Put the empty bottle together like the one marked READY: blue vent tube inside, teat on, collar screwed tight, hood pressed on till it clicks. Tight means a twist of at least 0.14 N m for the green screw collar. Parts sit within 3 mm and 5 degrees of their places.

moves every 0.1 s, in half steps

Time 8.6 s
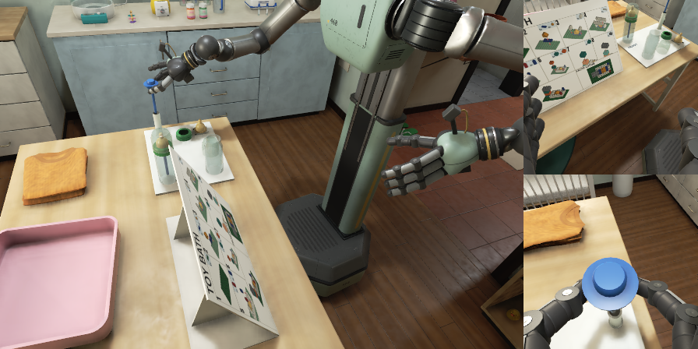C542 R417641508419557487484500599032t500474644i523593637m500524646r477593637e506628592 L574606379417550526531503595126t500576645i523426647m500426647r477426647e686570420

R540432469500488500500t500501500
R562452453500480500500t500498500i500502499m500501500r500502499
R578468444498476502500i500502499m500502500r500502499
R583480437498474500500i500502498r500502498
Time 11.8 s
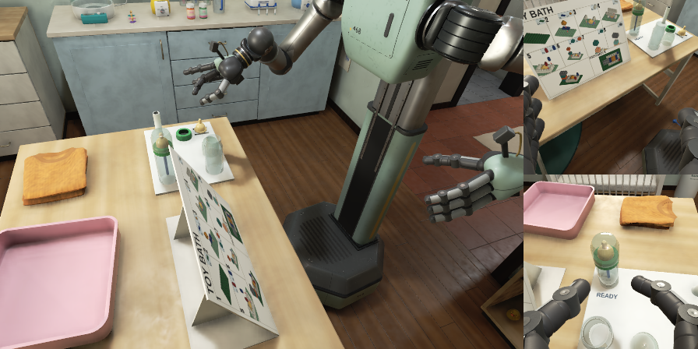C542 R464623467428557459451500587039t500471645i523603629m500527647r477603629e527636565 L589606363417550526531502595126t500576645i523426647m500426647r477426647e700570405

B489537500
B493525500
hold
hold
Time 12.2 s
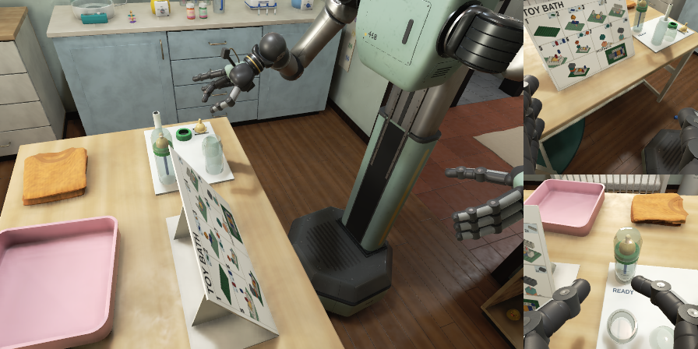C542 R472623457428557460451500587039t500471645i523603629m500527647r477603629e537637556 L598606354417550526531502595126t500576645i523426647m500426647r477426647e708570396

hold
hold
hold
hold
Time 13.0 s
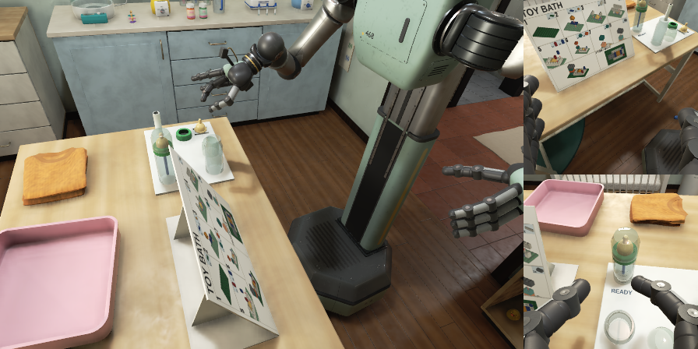C542 R471623458429557459451500587039t500471645i523603629m500527647r477603629e535636556 L596606355417550526531502595126t500576645i523426647m500426647r477426647e708570397

R516520519502500496500t500498500m500501500
R529544536505500492500t500495500m500505500
R540562551507500487500t500492500m500508500
R547572558507500485500t500491500m500509500
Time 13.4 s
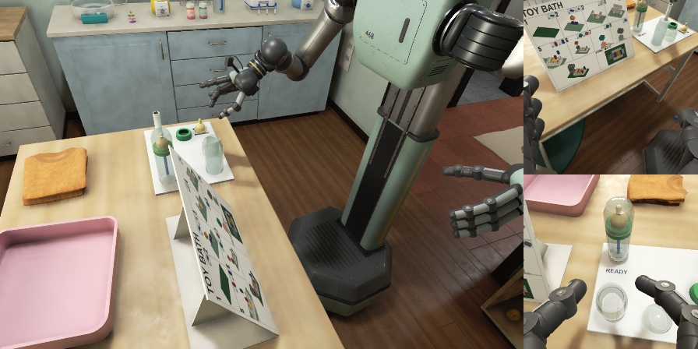C542 R477632465432562461451500587046t500467645i523603629m500531647r477603629e544640561 L597606355417550526531502595126t500576645i523426647m500426647r477426647e708570397

R549576560509500483500
R547578562509498483500
R547580562509500485500
R547576562507500487500
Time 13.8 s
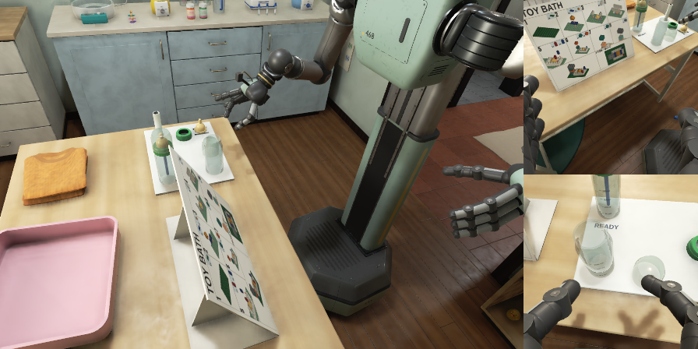C542 R488651480441573466450500587059t500461645i523603629m500537647r477603629e568645566 L597606355417550526531502595126t500576645i523426647m500426647r477426647e708570397

R543574567507500487500
R545576567505500488500
R543576567505500490500e630488474
R541572567505502492500e609480477
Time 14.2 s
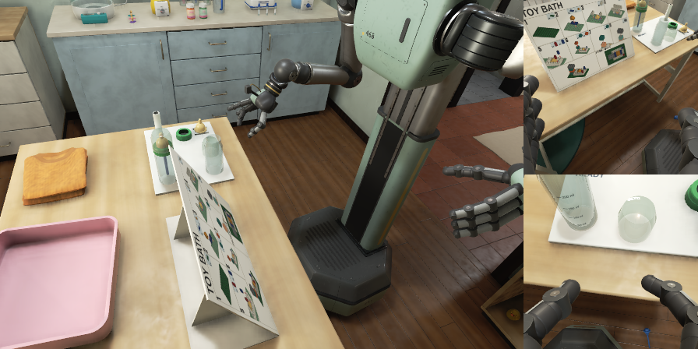C542 R498668494447579469450501587059t500461645i523603629m500537647r477603629e598644561 L597606355417550526531503595126t500576645i523426647m500426647r477426647e708570397

R540574573505502492500e597474478
R540574573503502492500e578472492
R538576575503500492500e555472512
R536574573505500490500e534478523
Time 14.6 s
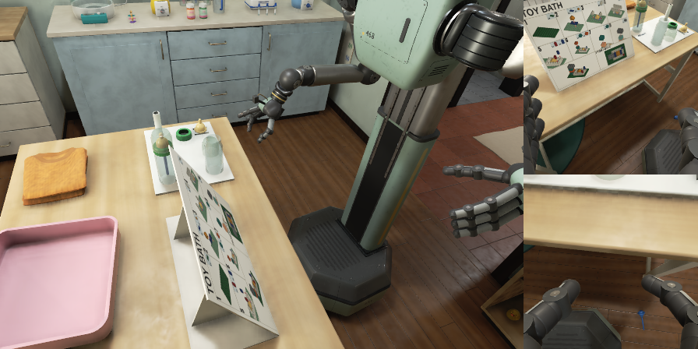C542 R507684510452583472451501587059t500461645i523603629m500537647r477603629e615638559 L597606355417550526531503595126t500576645i523426647m500426647r477426647e708570397

R532576574507500487500
R528576572509498483500
R526580572512498479500
R522580571514498477500
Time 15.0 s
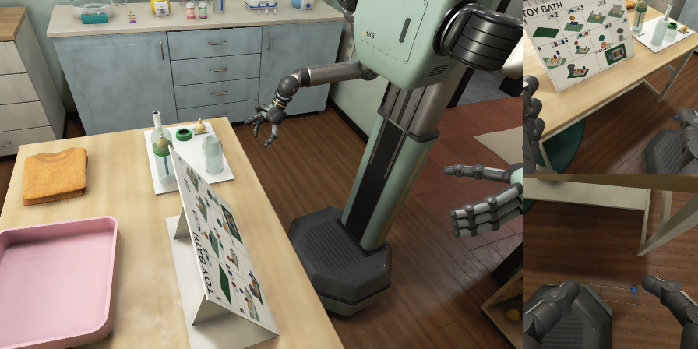C542 R514701525464591479450501587059t500461645i523603629m500537647r477603629e616636564 L597606355417550526531503595126t500576645i523426647m500426647r477426647e708570397

R516582571516496475500
R514582571520494470500
R512582571522494468500
R510582569522496468500
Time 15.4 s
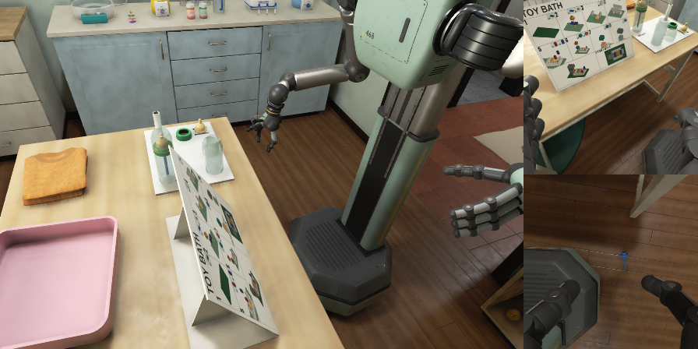C542 R518720541485598491447500585059t500461645i523603629m500537647r477603629e606640566 L597606355417550526531503595126t500576645i523426647m500426647r477426647e708570397

R509584567522494468500
R509580565522494468500e425514512
R507568558520496472500
R506554546514496479500
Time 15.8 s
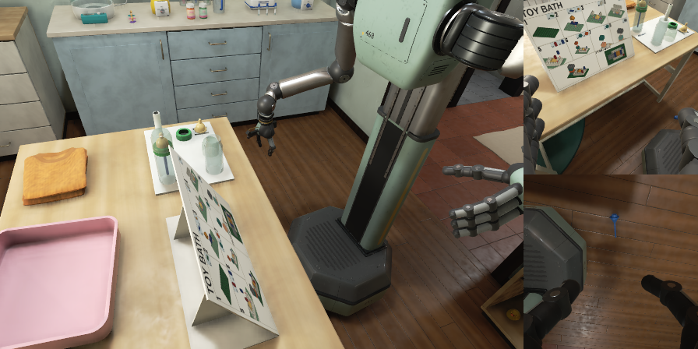C542 R520735552505600504444500583059t500461645i523603629m500537647r477603629e591643568 L597606355417550526531503595126t500576645i523426647m500426647r477426647e708570397

R504530526509498489500
hold
R502498502500500500500
hold
